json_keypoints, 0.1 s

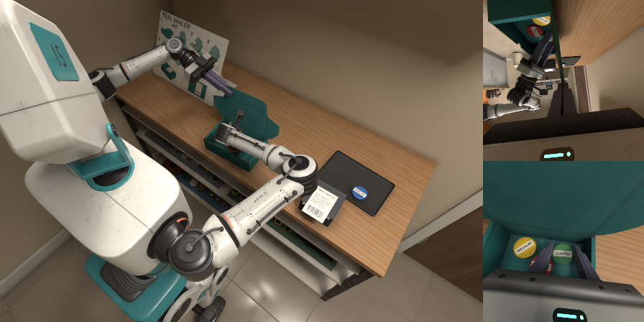R 550 -38 828, 57 2 -82, 4 -100 0, 51. L 581 78 1025, 3 -94 -35, 100 4 -3, 2. Base. Camera -5 -419 1701, 44 34 -83, 59 -81 -2
{"right": {"points": [481.1, -40.7, 926.1, 548.6, -2.6, 827.7, 551.4, -74.0, 827.9]}, "left": {"points": [577.4, 190.1, 1067.2, 592.1, 78.3, 1024.7, 570.4, 77.4, 1025.2]}, "base": [0.0, 0.0, 0.000]}

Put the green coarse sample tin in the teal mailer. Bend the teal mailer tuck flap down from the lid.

{"right": {"points": [481.2, -40.7, 920.1, 548.8, -8.3, 821.8, 551.1, -68.2, 821.9]}, "left": {"points": [571.6, 189.6, 1066.4, 588.7, 78.1, 1024.5, 568.7, 77.2, 1023.4]}}
